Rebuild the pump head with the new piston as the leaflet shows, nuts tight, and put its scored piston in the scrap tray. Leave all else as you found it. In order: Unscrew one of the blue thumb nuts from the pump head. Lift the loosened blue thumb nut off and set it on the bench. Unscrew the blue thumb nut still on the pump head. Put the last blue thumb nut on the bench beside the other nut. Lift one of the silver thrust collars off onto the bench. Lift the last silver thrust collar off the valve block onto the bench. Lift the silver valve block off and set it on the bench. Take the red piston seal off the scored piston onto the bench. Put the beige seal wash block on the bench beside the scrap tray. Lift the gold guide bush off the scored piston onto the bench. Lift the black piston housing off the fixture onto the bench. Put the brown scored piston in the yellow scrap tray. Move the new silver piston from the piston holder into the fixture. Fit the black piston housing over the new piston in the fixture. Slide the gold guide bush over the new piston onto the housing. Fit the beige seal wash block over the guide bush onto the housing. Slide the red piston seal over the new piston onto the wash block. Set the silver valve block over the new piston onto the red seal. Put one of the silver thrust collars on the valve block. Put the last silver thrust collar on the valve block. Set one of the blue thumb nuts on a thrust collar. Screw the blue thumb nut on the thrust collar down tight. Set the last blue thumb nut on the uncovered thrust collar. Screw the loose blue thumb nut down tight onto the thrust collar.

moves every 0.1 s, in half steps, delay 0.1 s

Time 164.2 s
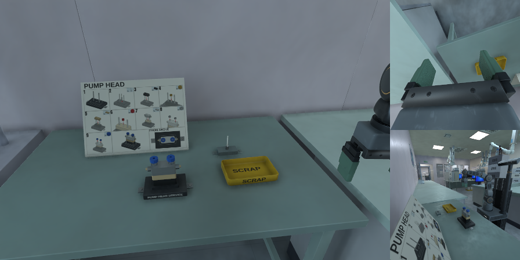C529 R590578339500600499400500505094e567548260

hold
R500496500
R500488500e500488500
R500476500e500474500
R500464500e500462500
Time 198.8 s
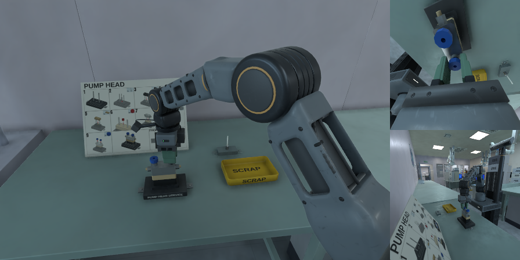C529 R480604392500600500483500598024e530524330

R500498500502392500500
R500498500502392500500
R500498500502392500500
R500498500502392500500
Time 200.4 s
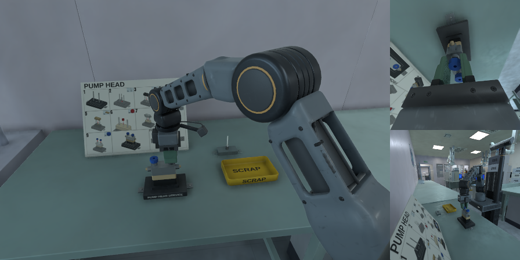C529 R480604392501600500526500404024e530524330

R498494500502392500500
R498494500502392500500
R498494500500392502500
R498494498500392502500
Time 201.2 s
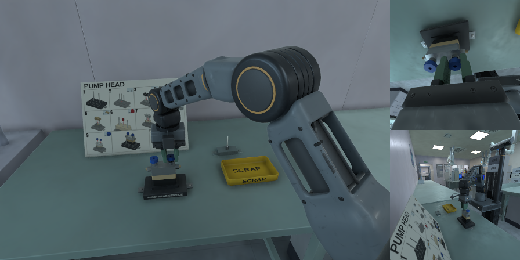C529 R480604392501600500595500530024e530524330

hold
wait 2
R500494498500500502510
R500494498500500500506
hold
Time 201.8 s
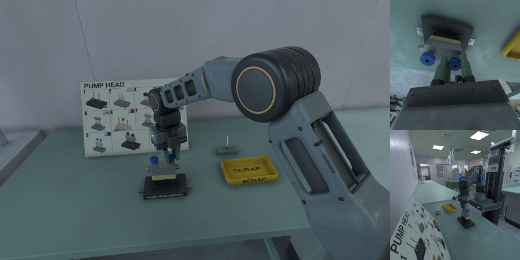C529 R480604392500600500588500548024e530524330

hold
hold
hold
hold
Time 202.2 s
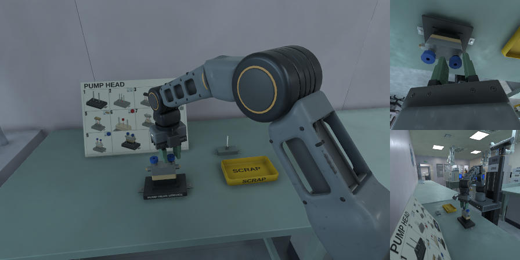C529 R480603392500600500588500548030e530523330

hold
R500500500500524502500
R500502500500568502500
R500502500500598500500
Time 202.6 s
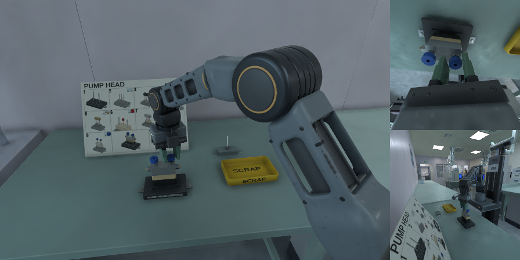C529 R480603392500600500597500526030e530523330

R500502500500606500500
R500500500500608500500
R500500500498608500500
R500500500498608500500
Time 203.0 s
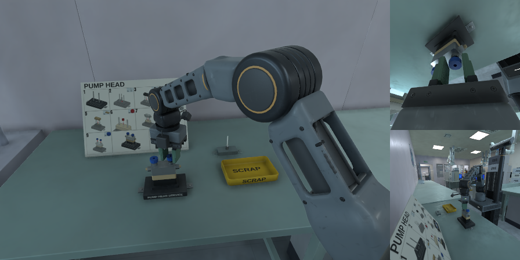C529 R480604392500600500586500449030e530524330

R500502500500608500500
R502502500500608500500
R500500500500608502500
R500500500500608502500
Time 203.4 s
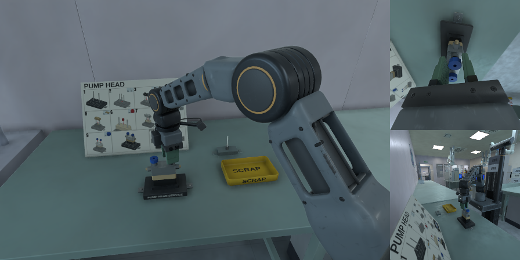C529 R480604392500600500522500403030e530524330

R500500500498608500500
R500500500498608500500
R500500500500608500500
R500498500500608500500
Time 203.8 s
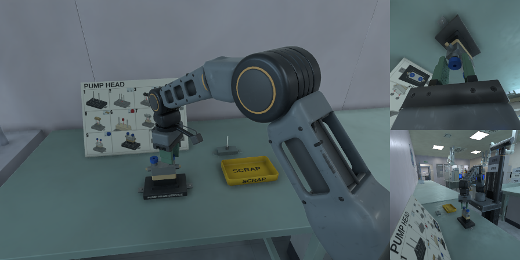C529 R480604392500600500445500417030e530524330

R500498500500608500500
R500500500500608502500
R500500500500608502500
R502500500498608500500
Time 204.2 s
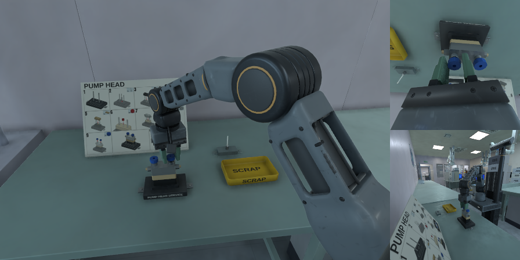C529 R480604392500600500402500482030e530524330

R502500500498608500500
R500500500500608500500
R500500500500606500500
R500500500500606502500
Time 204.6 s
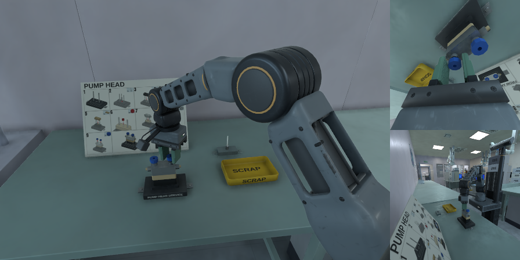C529 R480604392500600500419500559030e530524330

R500500500500608502500
R500500500500610500500
R500500500500608500500
R500500500500606500500
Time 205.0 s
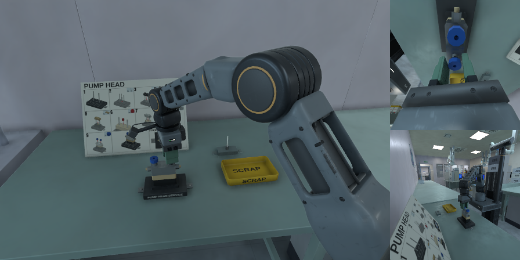C529 R480604392500600500486500599030e530524330

R500498500498608502500
R500500500498584502500
R500500500500542500500
hold
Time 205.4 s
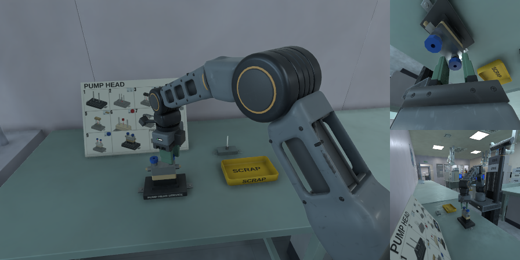C529 R480604392500600500544500590030e530524330

hold
R502500500500498500470
hold
R500500500
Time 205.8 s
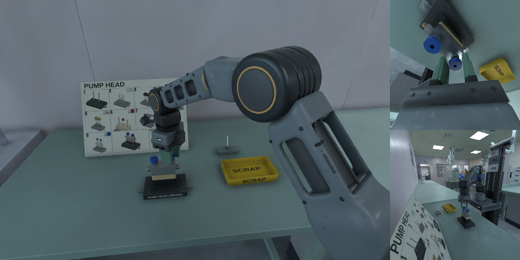C529 R480604392500600500544500590030e530524330

hold
hold
hold
R500500500500476500500
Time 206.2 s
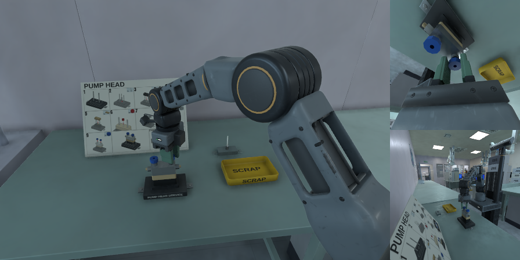C529 R480604392500600500543500590024e530524330

R500500500500434500500
R500498500500404500500
R500498500502394500500
R500498500502392500500
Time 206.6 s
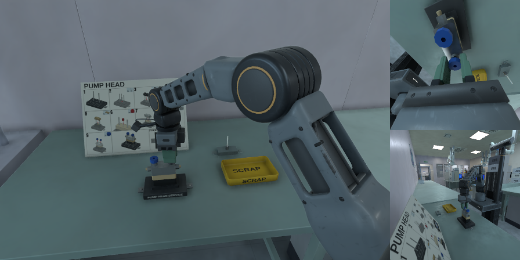C529 R480604392500600500483500599024e530524330

R500498500502390500500
R500498500502390500500
R500498500502392500500
R500496500502394500500
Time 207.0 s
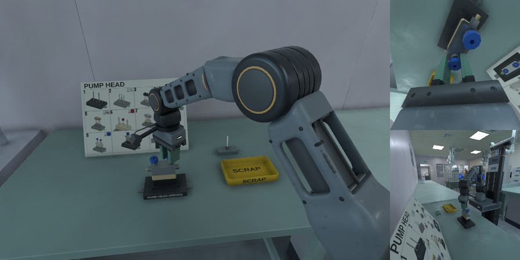C529 R480604391500600499417500555024e530524330

R500496500502392500500
R500496500502392500500
R500496502502392500500
R500496502502392500500
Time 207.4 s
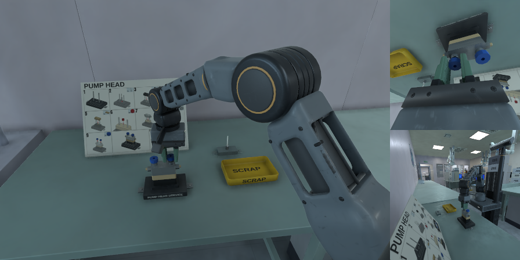C529 R480604391501600499402500478024e530524330

R498494502502392502500
R498494500502416502500
R498494500502460502500
hold
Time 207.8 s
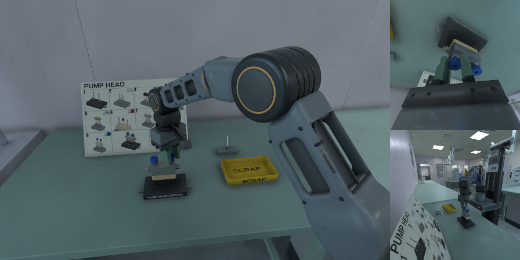C529 R480604391501600499430500428024e530524330

hold
R498494500502456502500
R498494500502410502500
R498494500502392502500
